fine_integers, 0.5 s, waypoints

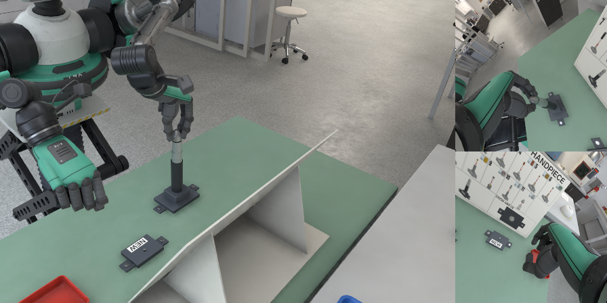R 531 -237 153, 3 6 -100, 100 0 3, 11, tips 17 28 106, 17 66 107, 7 44 74, -10 40 66, -21 40 59. L 502 12 186, 1 -2 -100, 15 -99 2, 11, tips 8 -33 124, 24 -57 125, 7 -60 126, -10 -43 56, -22 -42 50. Base. Camera 1065 -528 656, -51 66 -55, 76 64 6
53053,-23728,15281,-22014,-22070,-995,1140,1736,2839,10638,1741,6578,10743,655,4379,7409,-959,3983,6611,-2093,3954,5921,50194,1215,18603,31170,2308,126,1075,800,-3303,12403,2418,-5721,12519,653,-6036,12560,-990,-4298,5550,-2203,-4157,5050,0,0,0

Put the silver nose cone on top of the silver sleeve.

52975,-23714,15319,-22010,-22072,-1012,1108,1741,2883,10573,1693,6580,10733,654,4386,7355,-963,3975,6611,-2148,3959,5877,50136,1189,18548,30501,6870,131,4,2211,-4849,11999,2175,-5034,12255,596,-5094,12171,-1001,-4318,5532,-2172,-4157,5042,2,4,-4
